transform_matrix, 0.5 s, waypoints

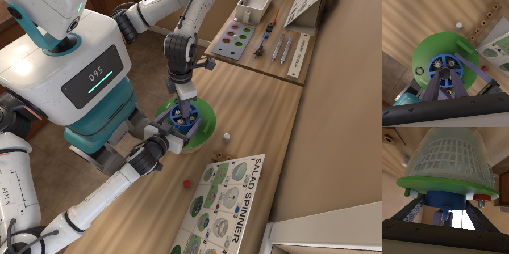R 369 110 153, -5 92 -39, -100 -6 0, 109. L 368 112 190, 0 0 -100, 77 -64 0, 29. Base. Camera 594 -219 745, -26 44 -86, 87 49 -1
right matrix: 0.022 -0.998 -0.052 0.369 -0.387 -0.056 0.920 0.110 -0.922 0.000 -0.387 0.153; gripper: 0.109
left matrix: 0.640 0.768 0.002 0.368 0.768 -0.640 0.003 0.112 0.004 0.000 -1.000 0.190; gripper: 0.029
base: 0.000 0.000 0.000

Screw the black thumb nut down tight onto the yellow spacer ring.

right matrix: 0.023 -0.998 -0.052 0.369 -0.408 -0.057 0.911 0.109 -0.913 0.000 -0.409 0.146; gripper: 0.099
left matrix: 0.989 -0.150 -0.001 0.369 -0.150 -0.989 -0.005 0.112 -0.001 0.005 -1.000 0.189; gripper: 0.027
